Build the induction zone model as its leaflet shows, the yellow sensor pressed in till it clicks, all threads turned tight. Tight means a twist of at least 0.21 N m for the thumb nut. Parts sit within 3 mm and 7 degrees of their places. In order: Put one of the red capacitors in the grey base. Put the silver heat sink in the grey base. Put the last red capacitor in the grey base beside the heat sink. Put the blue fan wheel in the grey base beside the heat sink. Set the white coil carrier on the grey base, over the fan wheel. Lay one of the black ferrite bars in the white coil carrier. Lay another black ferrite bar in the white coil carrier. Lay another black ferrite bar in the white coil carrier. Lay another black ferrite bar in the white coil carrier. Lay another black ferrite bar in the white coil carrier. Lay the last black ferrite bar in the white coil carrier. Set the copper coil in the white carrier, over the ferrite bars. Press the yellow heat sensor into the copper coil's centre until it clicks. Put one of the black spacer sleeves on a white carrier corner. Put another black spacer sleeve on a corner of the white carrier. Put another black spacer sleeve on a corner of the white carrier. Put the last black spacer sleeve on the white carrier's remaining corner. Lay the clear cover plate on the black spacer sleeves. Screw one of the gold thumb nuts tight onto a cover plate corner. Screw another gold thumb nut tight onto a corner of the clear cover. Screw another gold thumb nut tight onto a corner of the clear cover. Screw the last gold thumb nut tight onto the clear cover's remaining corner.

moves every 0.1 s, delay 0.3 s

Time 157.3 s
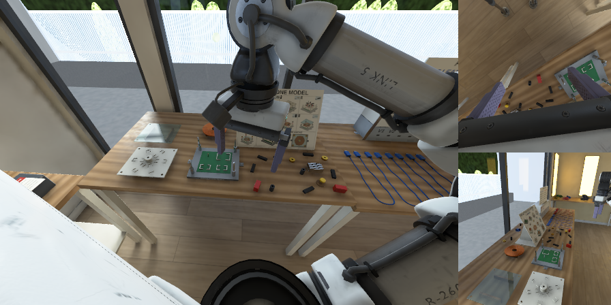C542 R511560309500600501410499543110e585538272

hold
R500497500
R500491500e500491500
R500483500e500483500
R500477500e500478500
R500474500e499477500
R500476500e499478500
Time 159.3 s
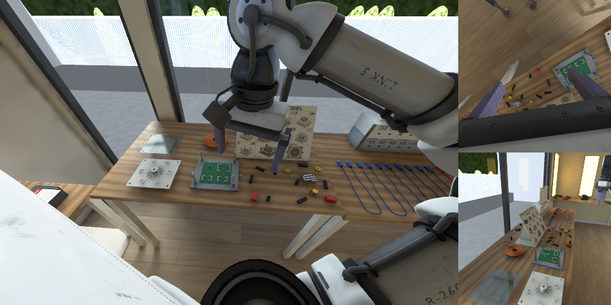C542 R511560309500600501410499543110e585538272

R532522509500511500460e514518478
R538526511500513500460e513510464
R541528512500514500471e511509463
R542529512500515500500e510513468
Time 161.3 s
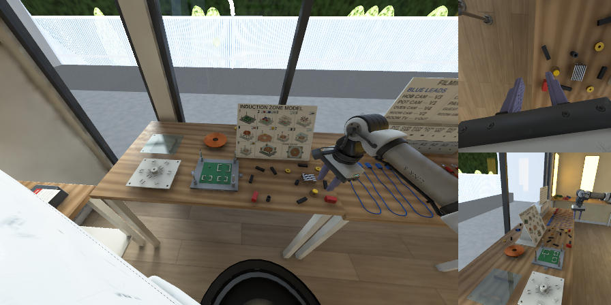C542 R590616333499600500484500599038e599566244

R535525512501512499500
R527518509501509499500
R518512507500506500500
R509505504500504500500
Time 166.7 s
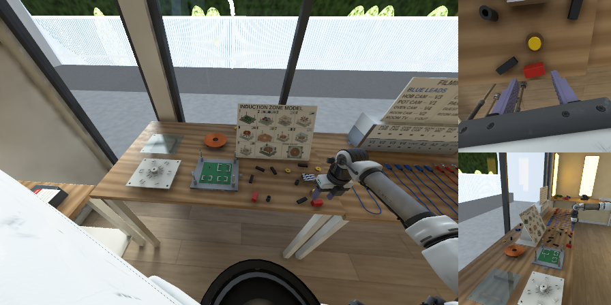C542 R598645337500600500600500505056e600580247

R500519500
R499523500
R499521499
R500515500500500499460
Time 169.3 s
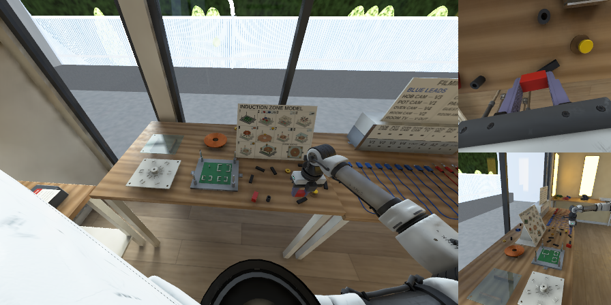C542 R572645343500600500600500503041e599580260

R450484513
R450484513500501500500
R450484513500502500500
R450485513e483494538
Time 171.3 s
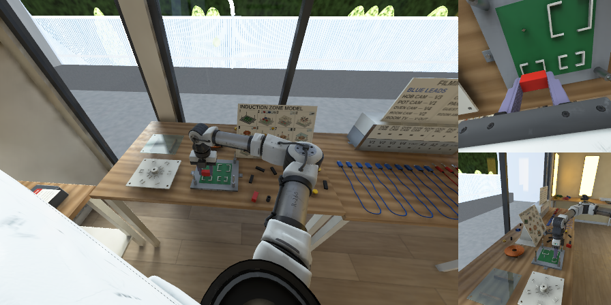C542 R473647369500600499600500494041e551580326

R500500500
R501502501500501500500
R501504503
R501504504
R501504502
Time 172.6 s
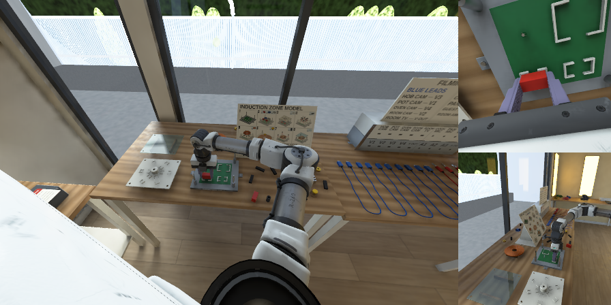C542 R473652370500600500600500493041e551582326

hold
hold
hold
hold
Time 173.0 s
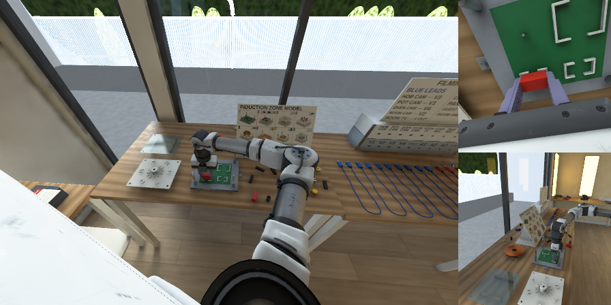C542 R473652370500600500600500493041e551582326

hold
hold
R500501499
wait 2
R501501500
R501501501
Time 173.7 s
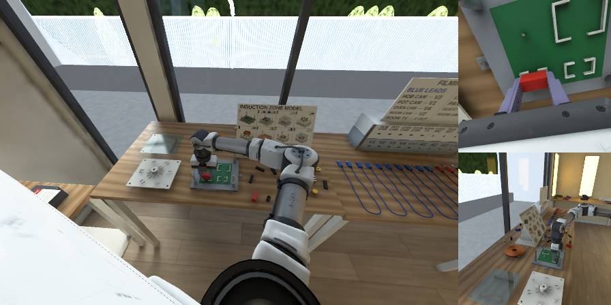C542 R473652370500600500600500493041e551582326

R500501501
hold
R499502500
R499502499
hold
R500504499
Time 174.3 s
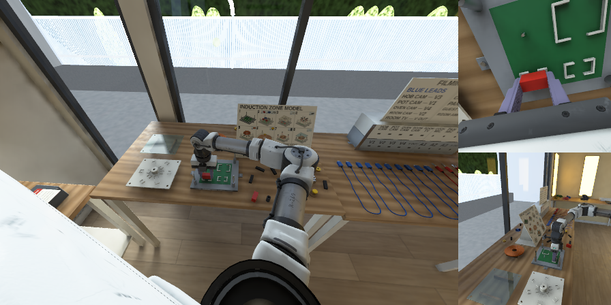C542 R473652370500600500600500493041e551582326

R500506500
hold
R500501501500500500500
R500501500
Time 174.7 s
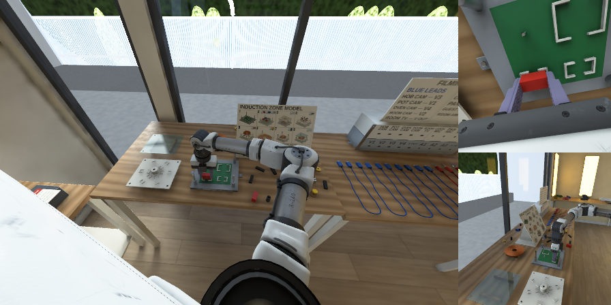C542 R473652370500600500600500493041e551582326

hold
hold
hold
hold
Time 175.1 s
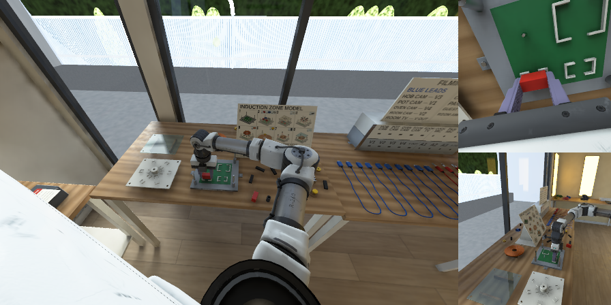C542 R473652370500600501600500493041e551582326

R500501499499500500500
hold
R501502499
R502502500
R502502501
R500502502
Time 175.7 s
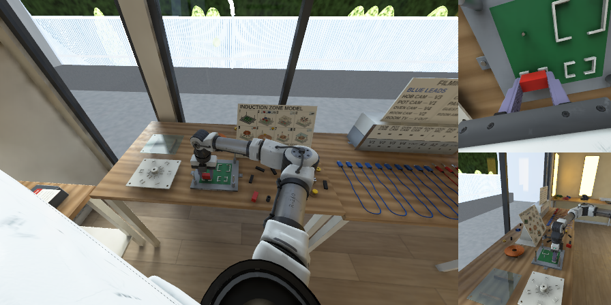C542 R473652370500600500600500493041e551582326

hold
R498502500
R498502499
R499502498
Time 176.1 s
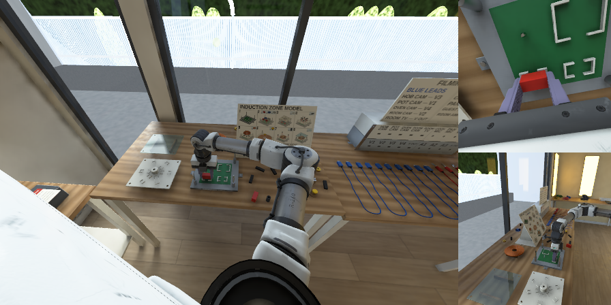C542 R473652370500600500600500493041e551582326

R501502498
R501504499
R501505500
R500506501
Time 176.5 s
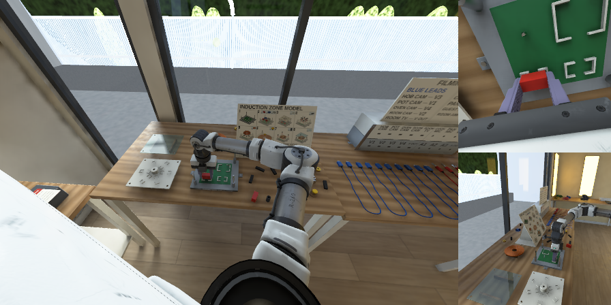C542 R473652370500600500600500493041e551582326

hold
hold
R501505501
R501503501
R501501501
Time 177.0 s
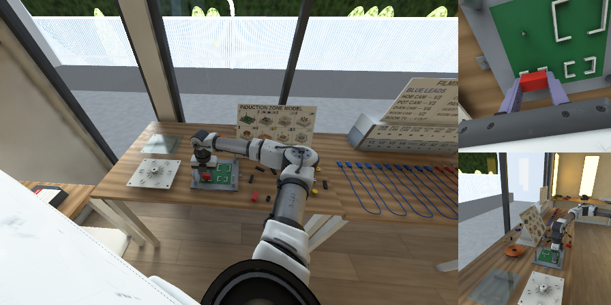C542 R473652370500600500600500493041e551582326

R501498501
R500496501
hold
R500500500
R500504500
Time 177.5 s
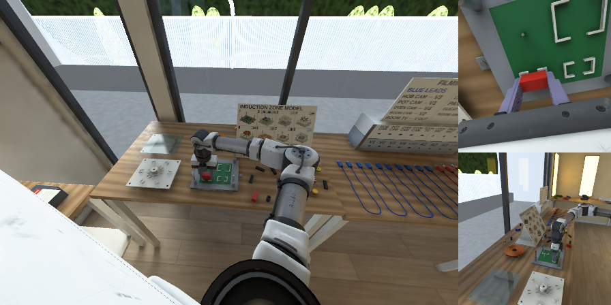C542 R473652370500600500600500493041e551582326

R500506500
R500506500
R500500500
hold
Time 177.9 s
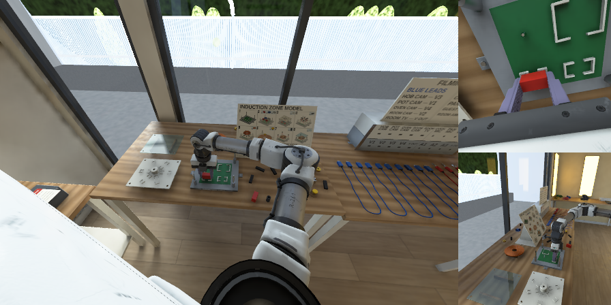C542 R473652370500600500600500493041e551582326

hold
hold
hold
hold
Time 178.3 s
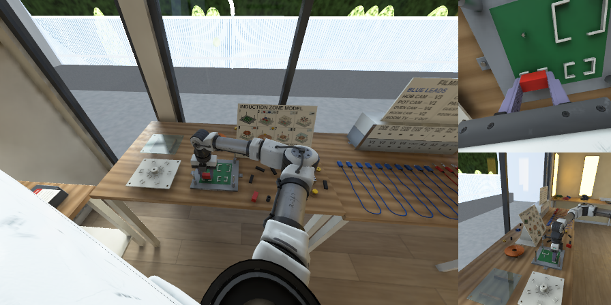C542 R473652370500600500600500493041e551582326

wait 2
R500501499
hold
R501501500
R501501501
R501501502
hold
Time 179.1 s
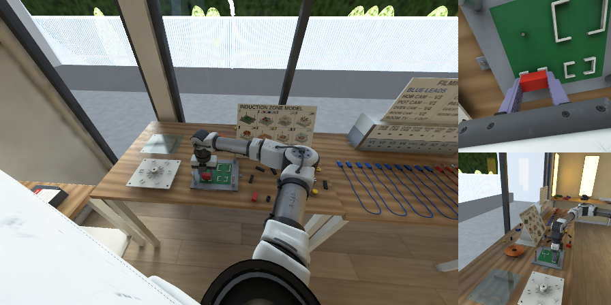C542 R473652370500600500600500493041e551582326

R499501501
R498501499
R498502499
R500503499
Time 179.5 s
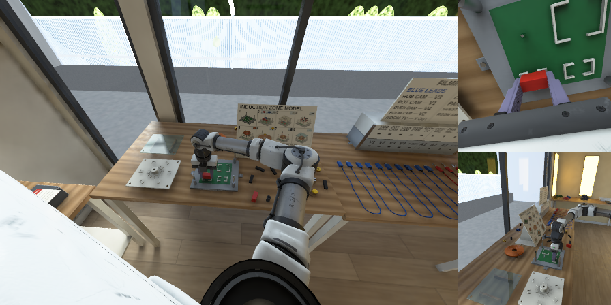C542 R473652370500600500600500493041e551582326

R501505500500500500500
hold
hold
hold
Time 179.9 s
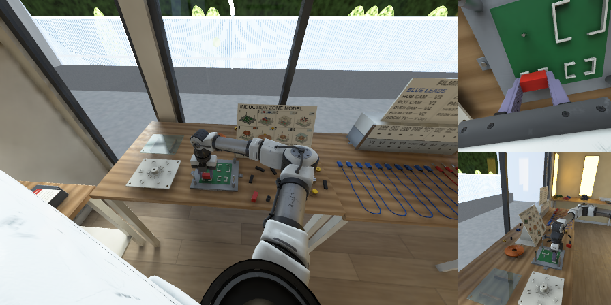C542 R473652370500600500600500493041e551582326

R501502499
R501500499
R500498499500500500500
R500495500
hold
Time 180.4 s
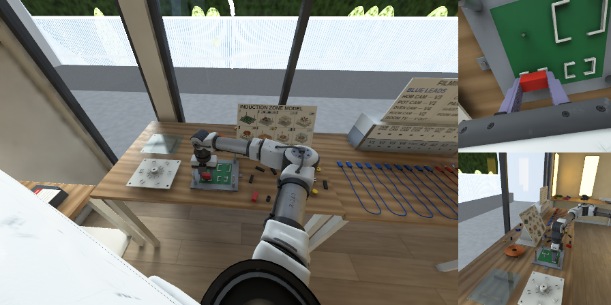C542 R473652370500600500600500493041e551582326

R500500500
R500504500
R500505500
R500506500
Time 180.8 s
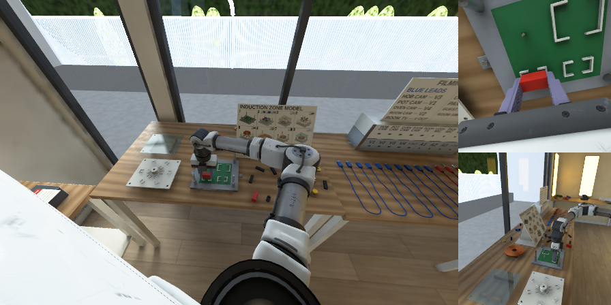C542 R473651370500600501600500493041e551581326

R500505500
R500500500
hold
hold
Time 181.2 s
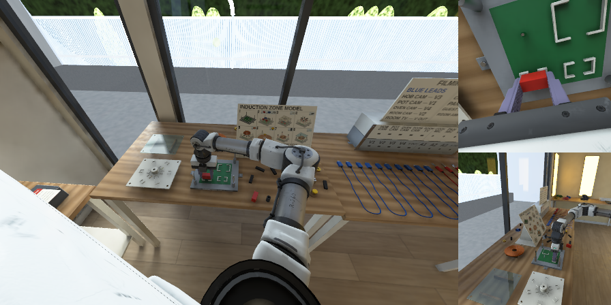C542 R473652370500600501600500493041e551582326

hold
hold
hold
hold
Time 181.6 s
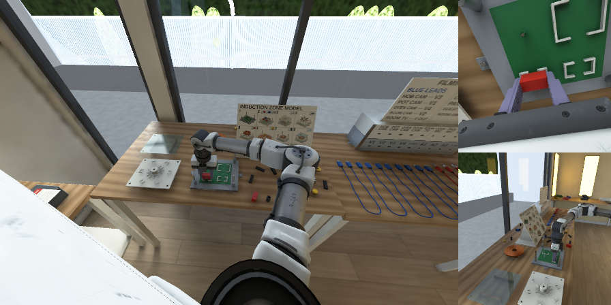C542 R473652370500600501600500493041e551582326

R498501500
hold
R499501499
R500501498
R502501499
hold
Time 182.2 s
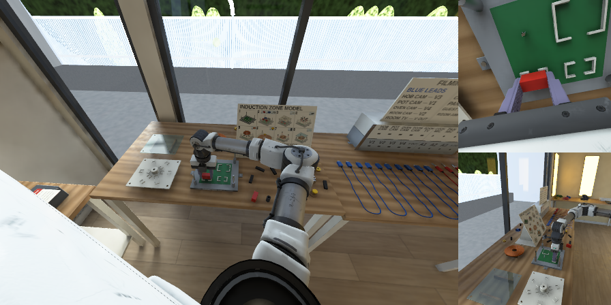C542 R473652370500600501600500493041e551582326

R502501502
R500500503
R499500503
R498500503
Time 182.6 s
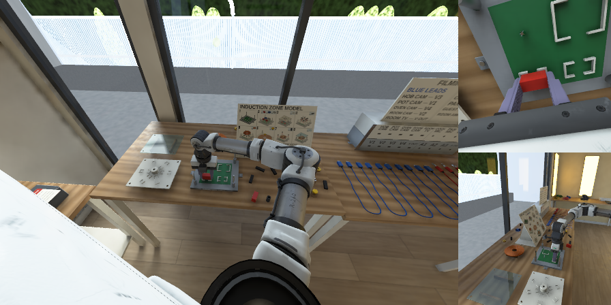C542 R473653369500600500600500493041e551582326

R499502502
R500503501
hold
hold
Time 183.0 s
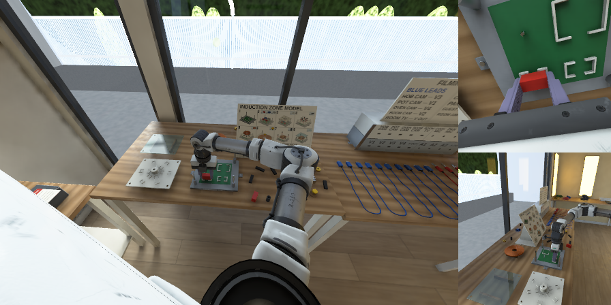C542 R473653370500600500600500493041e551582326

hold
R500500501501500500510
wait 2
R500500501500500500500
R500498501
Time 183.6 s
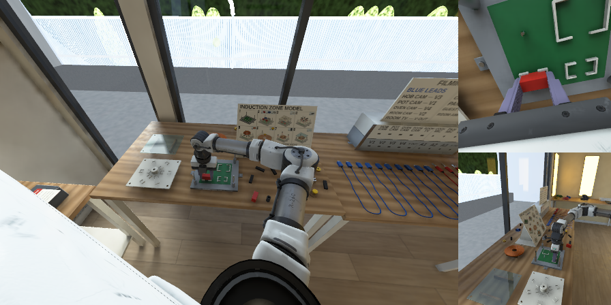C542 R473654369500600501600500493041e551582326

R500491500
R500482500
R500469500
R505462500500498500505
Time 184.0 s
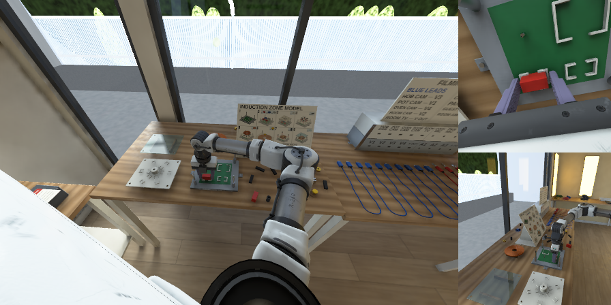C542 R473653370500600501600500493051e551582326

R521469500500492500500
R538481500500487500500
R549493500499483500500
R553501500499482500500
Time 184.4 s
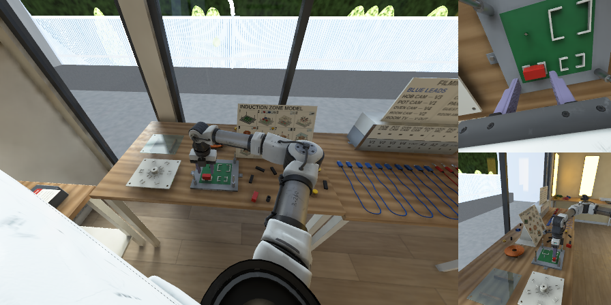C542 R475640370500600501600501496052e554574324

R553504499500481500500
R553504499500481500500
R554504500500481500500
R554505500500481500500
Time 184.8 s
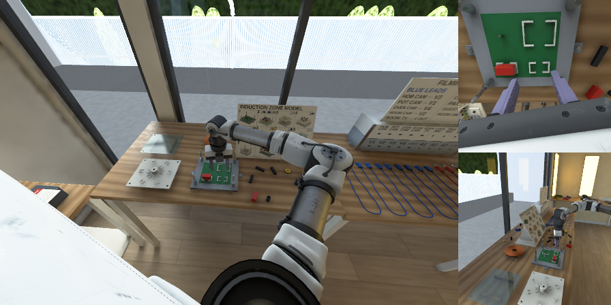C542 R496637370499600501598500521056e569574313

R554504500500481499500
R553504500500481499500e520505474
R553504500500481500500e518507475
R554504500500481500500
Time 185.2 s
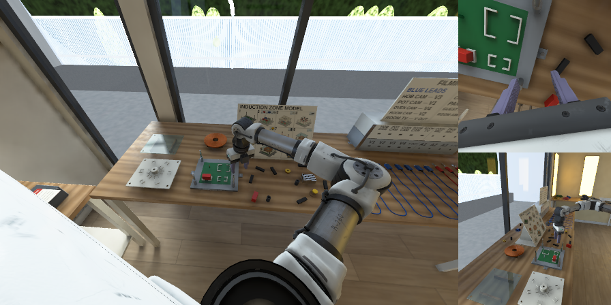C542 R519639370499600501588500547056e580575301

R554504500500481500500
R554504500500481500500
R553504500500481500500
R553504500500481499500
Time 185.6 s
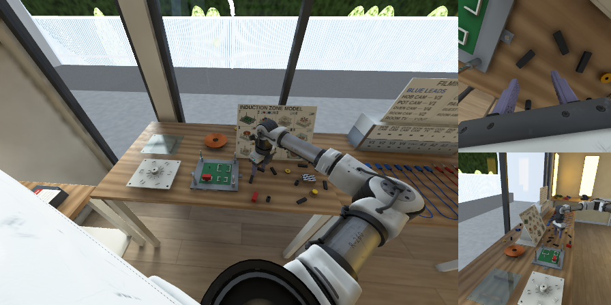C542 R542641370500600501571500570056e588578291

R553504500500481499500
R554504500500480500500
R554504500500480500500
R553504500500481500500
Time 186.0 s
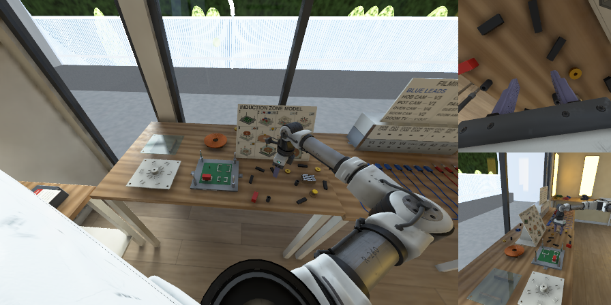C542 R565643370500600500549500587056e592578283

R550503500500483499500
R544503500500484499500
R533502500500488500500
R522501500500492500500
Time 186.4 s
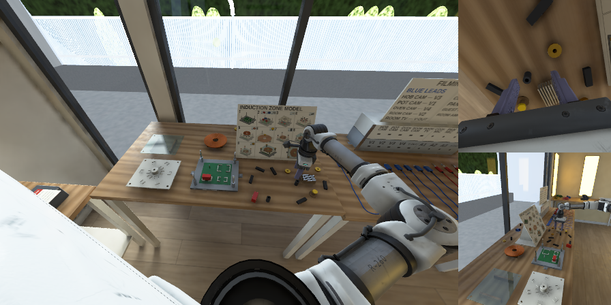C542 R588645370499600500522500597056e593580280

R511500501
hold
hold
R499501500
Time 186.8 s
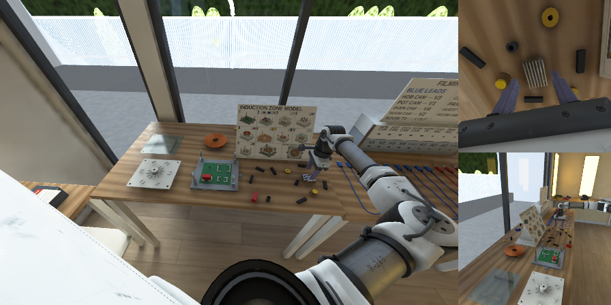C542 R601646370499600500507501600056e593580281

R500506499
R501512499501501500500
R501519500501502500500
R500523500
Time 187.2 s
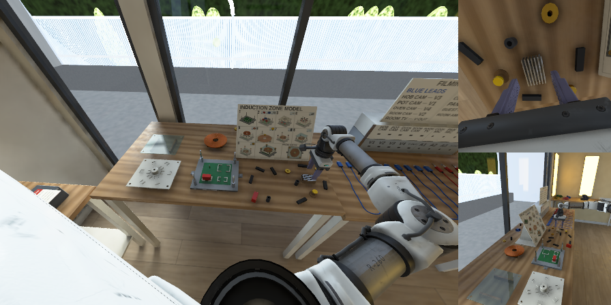C542 R601646370500600500507500600056e593581281

R500521500
R500515500500500500460
R500508500500500500460
R500503500500500500460
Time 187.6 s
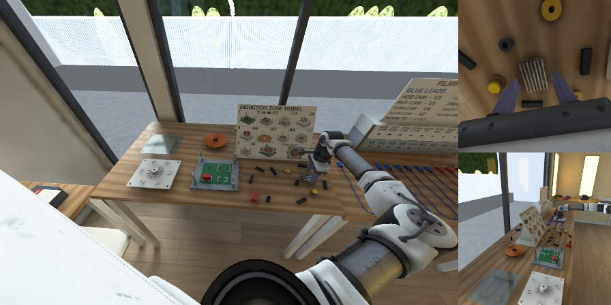C542 R601654370500600500509500600056e592585281

hold
R500500500500500500460
R500500500500500500490
R500500500500500500490
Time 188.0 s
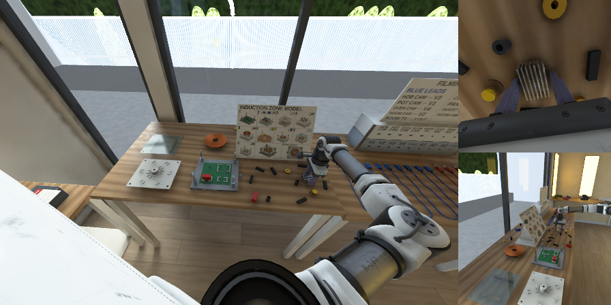C542 R601657370500600500509500600040e592586281

R500500500500500500490
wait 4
R500492500
R498483500
R490473501
R478471503
R463480506e499492505
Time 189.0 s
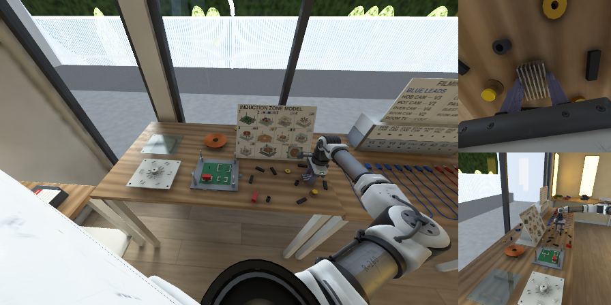C542 R601655370500600500509500600039e592584281

R451491508499500500500e496498509
R445497509
R445497509
R445498508500499500500
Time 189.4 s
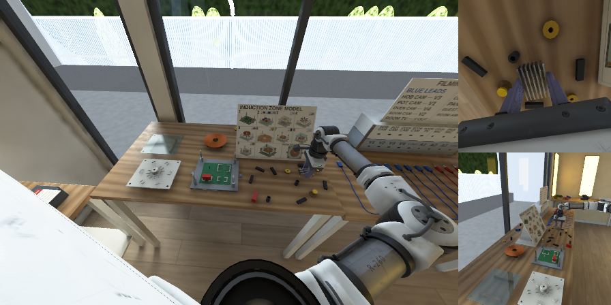C542 R586645372500600500509500600039e592580282

R445497509
R445498509
R445497509
R446497509
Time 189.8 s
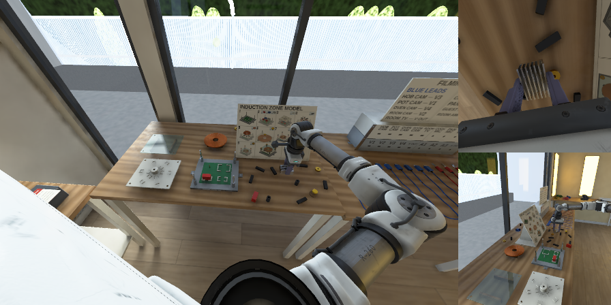C542 R566644375500600500508500600039e588579290

R446497509
R445498508
R445498508500499500500
R445497509
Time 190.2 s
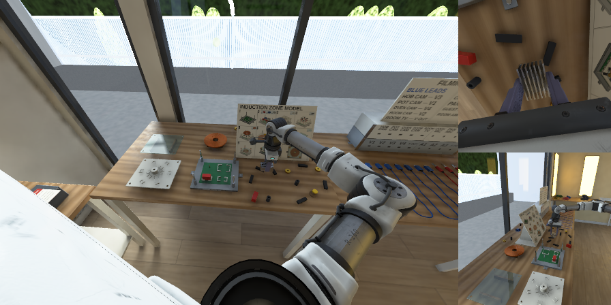C542 R542643379500600500508500600039e581578301

R445497509e473504528
R446497509e470504527
R447499509
R454507508
